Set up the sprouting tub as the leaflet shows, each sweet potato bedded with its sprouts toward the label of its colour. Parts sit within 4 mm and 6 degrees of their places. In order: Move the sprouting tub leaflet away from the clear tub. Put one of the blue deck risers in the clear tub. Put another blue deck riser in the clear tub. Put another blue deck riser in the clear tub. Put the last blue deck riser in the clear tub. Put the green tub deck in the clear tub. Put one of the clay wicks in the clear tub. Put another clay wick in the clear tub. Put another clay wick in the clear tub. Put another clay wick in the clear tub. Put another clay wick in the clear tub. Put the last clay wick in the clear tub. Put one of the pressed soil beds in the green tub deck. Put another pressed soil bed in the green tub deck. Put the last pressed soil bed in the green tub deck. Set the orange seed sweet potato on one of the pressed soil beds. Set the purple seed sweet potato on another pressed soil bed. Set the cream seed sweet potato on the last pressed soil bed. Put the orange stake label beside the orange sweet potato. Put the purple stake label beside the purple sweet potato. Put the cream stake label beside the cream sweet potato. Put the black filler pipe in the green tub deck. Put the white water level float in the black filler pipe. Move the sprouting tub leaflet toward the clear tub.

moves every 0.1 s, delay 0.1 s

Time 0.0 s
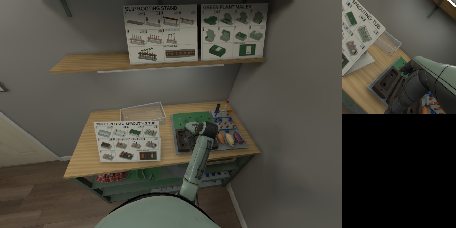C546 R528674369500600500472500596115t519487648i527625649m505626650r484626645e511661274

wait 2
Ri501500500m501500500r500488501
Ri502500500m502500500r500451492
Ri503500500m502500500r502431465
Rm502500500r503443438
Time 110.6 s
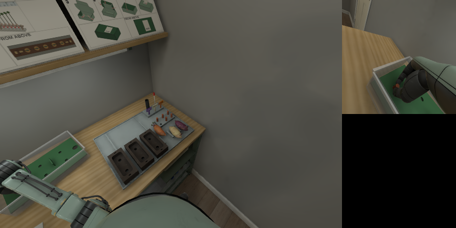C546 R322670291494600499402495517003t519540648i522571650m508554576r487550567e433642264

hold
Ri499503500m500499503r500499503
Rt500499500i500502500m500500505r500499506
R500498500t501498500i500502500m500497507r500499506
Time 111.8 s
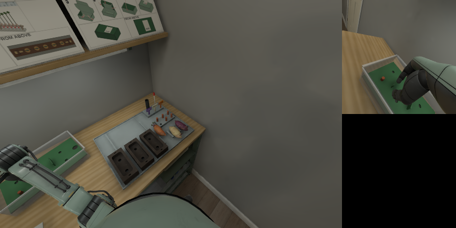C546 R336655302494600500403494525011t520535648i521577650m508553589r487548579e437644269

R544495533500508499500
R544497533500508499500
R543498533500508499500
R543499534500508499500
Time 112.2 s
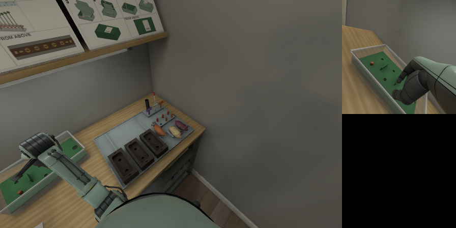C546 R355652317493600501407494537011t519535648i521577650m508553589r487548579e446649273

R544499534500508499500
R544499533500508499500
R544499533500508499500
R544499533500508499500
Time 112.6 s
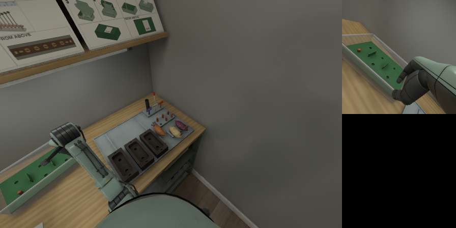C546 R374651332494600501412494548011t519535648i521577650m508553589r487548579e456652278

R543499533500508499500
R543499533500508499500
R543500533501508499500
R543500533501508499500
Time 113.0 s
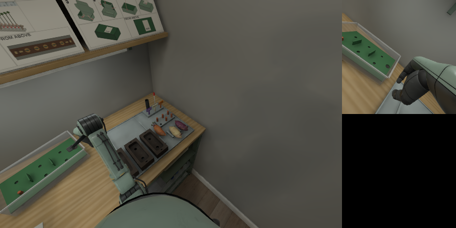C546 R393651346494600502419494558011t519535648i521577650m508553589r487548579e464653282

R543499533500508499500
R543499533500508499500
R543500533500508500500
R543500533501508500500
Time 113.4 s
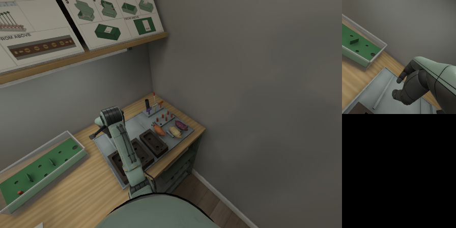C546 R412651361495600503426494568011t519535648i521577650m508553589r487548579e471653288

R543499533501508499500
R543499532500508499500
R542500532500508499500
R542501533501508499500
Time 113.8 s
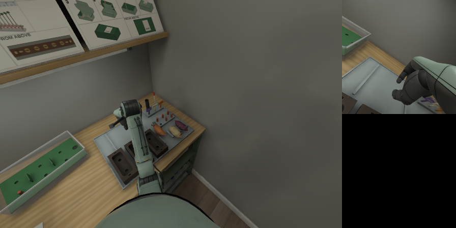C546 R432650376495600503435494576011t519535648i521577650m508553589r487548579e479652294

R543501533501509500500
R543502532501509500500
R543505532501508499500
R542506532501508499500
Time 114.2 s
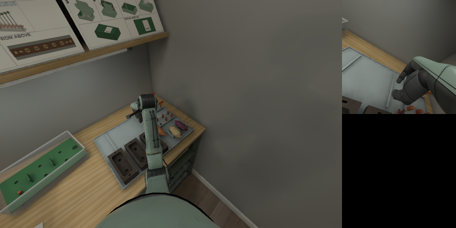C546 R451651391496600504446494584011t519535648i521577650m508553589r487548579e486649300

R540511531501508500500
R538515529501507500500
R530519522501505499500
R520522515501504499500
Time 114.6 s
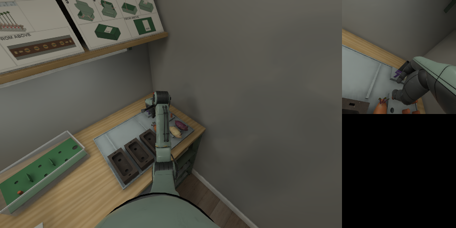C546 R469656405496600505455494589011t519535648i521577650m508553589r487548579e493646305

R509519508
R502513502
R499508499
R499504499
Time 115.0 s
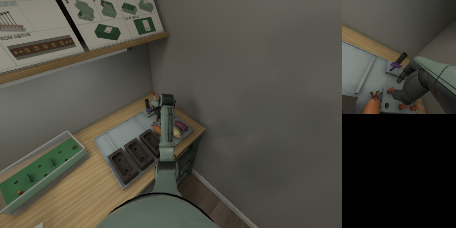C546 R474664409497600505459494591011t519535648i521577650m508553589r487548579e495646304

hold
hold
hold
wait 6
R500507500
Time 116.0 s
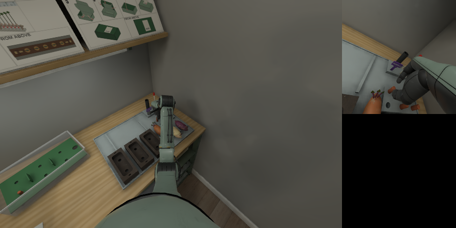C546 R474665409497600506459494591011t519535648i521577650m508553589r487548579e495647303

R499513500500501501500
R499513500
R500510500
R500506500
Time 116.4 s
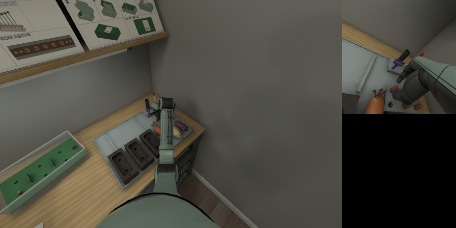C546 R474669409496600506459493591011t519535648i521577650m508553589r487548579e495648302

hold
hold
Ri500499500
Rt500504500i500496500
Ri500496500
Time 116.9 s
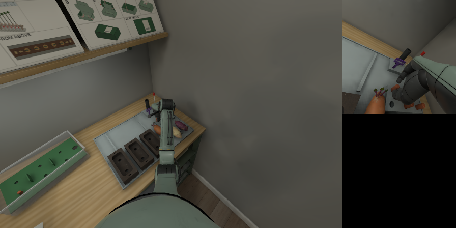C546 R474670409496600506459493591010t519535648i521577650m508553589r487548579e495648301

Ri500495500
Rt500503500i501495500
Ri501495500
Rt500503500i501495500
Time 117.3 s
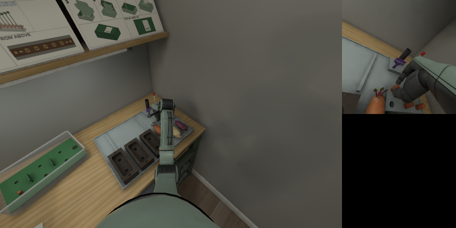C546 R474670409496600506459493591003t520540648i521571650m508553589r487548579e495649301

Rt500501500i500498499
Rt500504499i500495498m500500499r500500499
Rt501508497i501492497m500500496r500500496
R500498500t501509497
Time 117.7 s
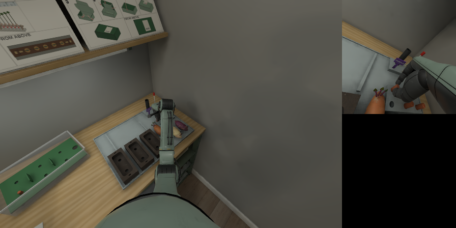C546 R474670409496600506459493591002t520540648i522569650m508553588r487548579e495649301

R500489500t501509497i502491497m500500496r500500496
R499478499t501509498m500500496r500500497
R492469494500498500500m500500496r500500497
R483464489500497500500i501491497m500500496r500501497
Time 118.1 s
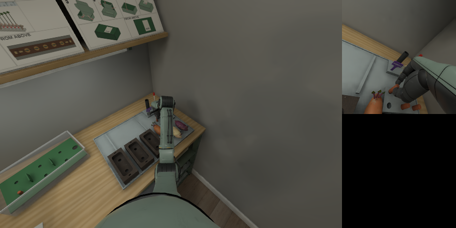C546 R473664409496600506459493591001t520541648i522569650m508553583r487548574e495647303

R471469482499495500500
R461477476499494500500m500500497r500501497
R456484474499493500500m500500497r500501497
R455488472499492500500
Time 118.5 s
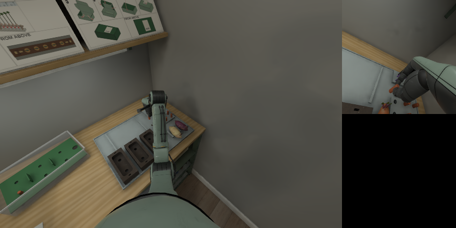C546 R460651400496600506452493588001t520541648i522569650m508553579r487550570e490646304

R455492472499492500500m500501498r500501498
R454494472500492500500
R454495471500492500500
R454495471499492500500
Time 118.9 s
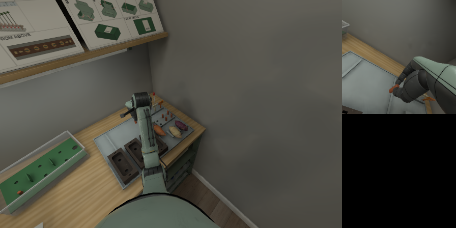C546 R439648387496600506442493581001t520541648i522569650m508554576r487551567e482648300

R454496472499492501500
R455496472499492501500
R455497472499492500500
R454497472500492500500
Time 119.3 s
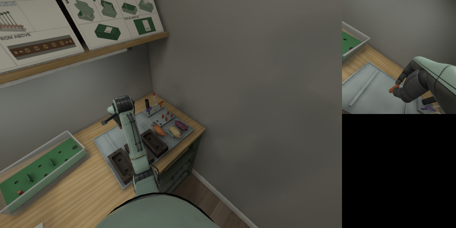C546 R419646375495600504433494574001t520541648i522569650m508554576r487551567e473649296

R454497471500493501500
R455497471500493501500
R455497472500492500500
R455498472499492500500
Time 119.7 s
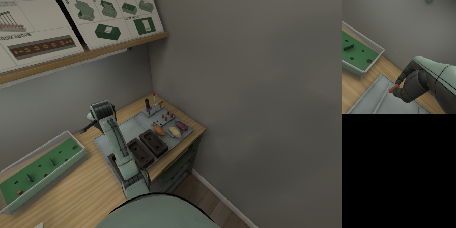C546 R399645362495600504425493565001t520541648i522569650m508554576r487551567e464649292

R455498472499492501500
R455498472500492501500
R455498472500492500500
R455499472500493501500
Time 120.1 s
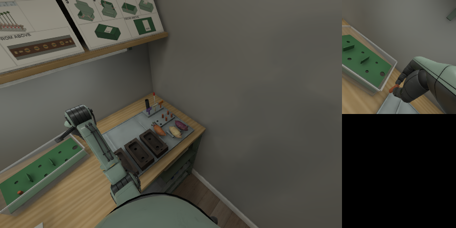C546 R379644349495600503417494556001t520541648i522569650m508554576r487551567e454646288

R455499472500493501500
R456500472500492501500
R455500471500492501500
R455501471500493501500
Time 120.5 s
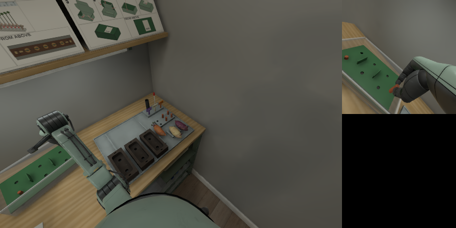C546 R359644336495600502411494545001t520541648i522569650m508554576r487551567e445643284

R455502472500493501500
R454502472500492501500
R455503472500492501500
R455504472500492501500
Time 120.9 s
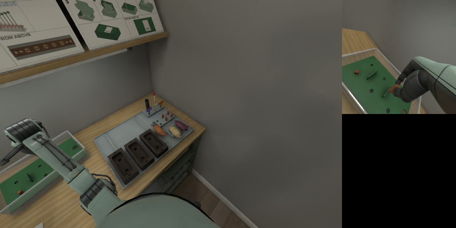C546 R338645323495600501406495535001t520541648i522569650m508554576r487551567e434637280

R455506472501493501500
R455508472501493501500
R458512473500493501500
R461516476500493501500
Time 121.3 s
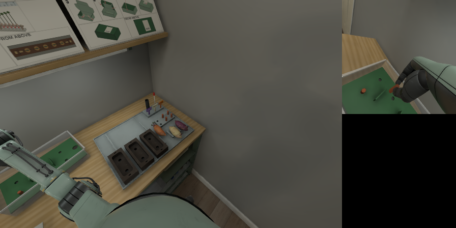C546 R318648310495600501403495524001t520541648i522569650m508554576r487551567e424629276

R470521482500495502500
R480522488500497502500
R490518494
R498513499
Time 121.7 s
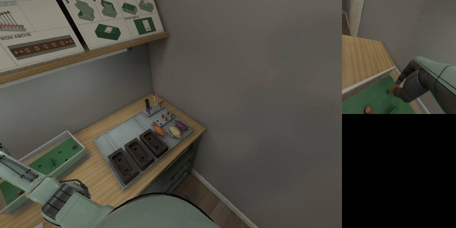C546 R306657302495600501402495517001t520541648i522569650m508554576r487551567e418623272

R501509502500500501500
R501504502
hold
hold
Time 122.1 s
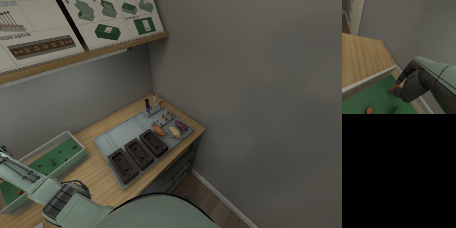C546 R306660303494600501402494517001t520541648i522569650m508554576r487551567e418624272

hold
hold
R500500500
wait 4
R499501501500500498500
R498504502499500497500
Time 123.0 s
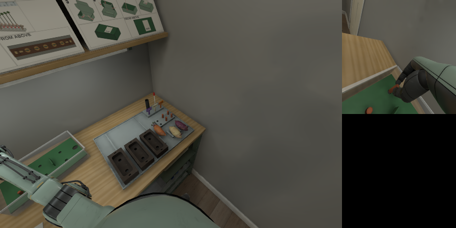C546 R306660303494600501402494517001t520541648i522569650m508554576r487551567e418624272

R498507501499500498500
R500509501
hold
R501501500t502509498i501492498r500501500
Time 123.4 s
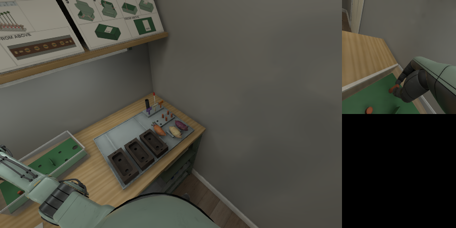C546 R305663303497600500401497517001t520541648i522569650m508554576r487551567e417622272

hold
hold
R500509500
R500516500
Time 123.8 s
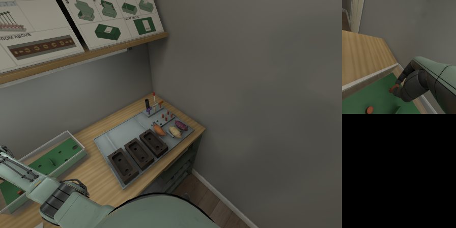C546 R306664303497600500401497517001t520541648i522569650m508554576r487552567e417622272

R500516500
R500511500t501507498i501493498
R501507500t500502499i500498499
Rt500499500i500501500
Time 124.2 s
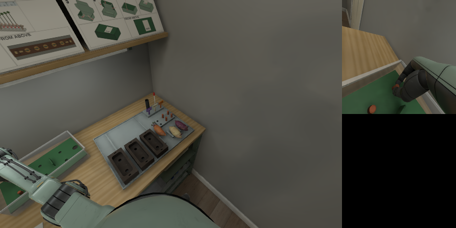C546 R306670303497600500401497517001t520541648i522569650m508554576r487552567e418623272

hold
Rt500499500i500501500
Ri500501500
Rt500497500i499503500
